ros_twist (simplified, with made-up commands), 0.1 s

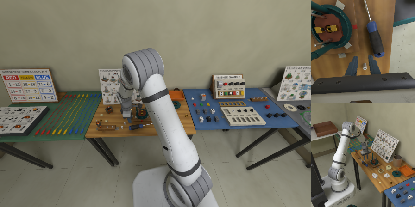R 521 210 56, 0 0 -100, -98 18 0, 27. Base. Camera 3 133 710, 69 -15 -71, -21 -98 0

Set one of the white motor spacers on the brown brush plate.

twist: {linear: {x: 0.014, y: 0.076, z: -0.027}, angular: {x: 0.00, y: 0.00, z: 0.00}}
gripper: {position: 0.027}
cmd_vel: {linear: {x: 0.000, y: 0.000}, angular: {z: 0.00}}
